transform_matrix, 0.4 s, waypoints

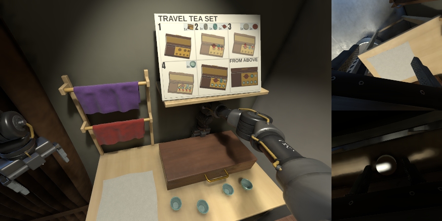R 644 -379 25, 10 0 -99, -2 -100 0, 64. L 447 318 262, 0 0 -100, 75 -66 0, 110. Base. Head -14 35. Camera 135 -22 680, 79 -20 -58, -25 -97 0
right matrix: 0.995 -0.019 0.101 0.644 -0.019 -1.000 -0.001 -0.379 0.101 -0.001 -0.995 0.025; gripper: 0.064
left matrix: 0.659 0.752 0.000 0.447 0.752 -0.659 0.003 0.318 0.002 -0.002 -1.000 0.262; gripper: 0.110
base: 0.000 0.000 0.000
head: -0.249 0.619

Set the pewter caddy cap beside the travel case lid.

right matrix: 0.998 -0.023 0.067 0.644 -0.023 -1.000 0.002 -0.379 0.067 -0.004 -0.998 0.015
left matrix: 0.660 0.752 0.000 0.447 0.752 -0.660 0.005 0.317 0.004 -0.003 -1.000 0.262
